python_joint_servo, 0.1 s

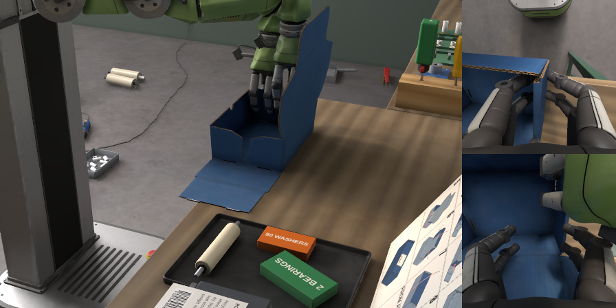R joints -30 22 55 20 40 -117 -20, 557 80 848, 2 3 -100, 1 100 3, 75, tips 18 -44 147, 18 46 146, -18 46 146, -18 -44 147. L joints -4 -22 71 51 54 -122 -42, 477 122 790, 1 -20 -98, 1 98 -20, 4, tips 18 18 144, 18 -2 144, -18 -3 143, -18 17 144. Torso joints 668. Base. Camera 933 -1233 1409, -33 82 -46, 93 38 1
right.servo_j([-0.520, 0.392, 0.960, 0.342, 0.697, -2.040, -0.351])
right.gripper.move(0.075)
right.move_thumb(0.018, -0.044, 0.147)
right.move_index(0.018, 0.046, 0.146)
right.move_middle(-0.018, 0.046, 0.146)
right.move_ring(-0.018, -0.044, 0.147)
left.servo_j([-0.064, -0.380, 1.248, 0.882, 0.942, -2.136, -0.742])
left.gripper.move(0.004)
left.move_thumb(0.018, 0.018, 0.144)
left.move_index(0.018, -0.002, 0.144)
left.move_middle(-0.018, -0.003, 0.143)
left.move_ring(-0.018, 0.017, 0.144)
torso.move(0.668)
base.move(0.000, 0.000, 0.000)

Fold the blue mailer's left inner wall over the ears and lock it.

right.servo_j([-0.519, 0.401, 0.918, 0.339, 0.664, -2.014, -0.363])
right.gripper.move(0.061)
right.move_thumb(0.018, -0.045, 0.146)
right.move_index(0.018, 0.044, 0.147)
right.move_middle(-0.018, 0.045, 0.147)
left.servo_j([-0.062, -0.371, 1.233, 0.873, 0.944, -2.128, -0.751])
left.gripper.move(0.000)
left.move_thumb(0.019, 0.012, 0.141)
left.move_index(0.018, 0.012, 0.136)
left.move_middle(-0.018, 0.012, 0.134)
left.move_ring(-0.018, 0.004, 0.139)
torso.move(0.667)
